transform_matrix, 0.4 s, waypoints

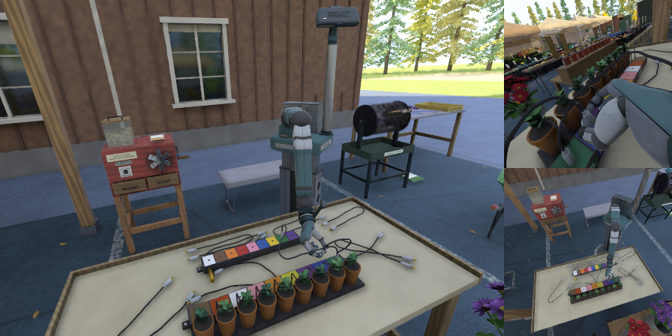R 646 411 83, 24 81 -53, 96 -28 0, 2, tips 16 33 107, 19 55 107, 7 45 63. Base. Camera 1363 613 712, -76 -53 -37, -55 83 -5
matrix: 0.151 0.960 0.237 0.646 0.508 -0.281 0.814 0.411 0.848 -0.003 -0.530 0.083; gripper: 0.002; thumb: 0.016 0.033 0.107; index: 0.019 0.055 0.107; middle: 0.007 0.045 0.063
base: 0.000 0.000 0.000

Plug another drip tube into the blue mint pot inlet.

matrix: 0.152 0.959 0.238 0.656 0.509 -0.282 0.813 0.418 0.847 -0.003 -0.531 0.068; gripper: 0.000; thumb: 0.019 0.050 0.099; index: 0.024 0.034 0.088; middle: 0.007 0.044 0.064
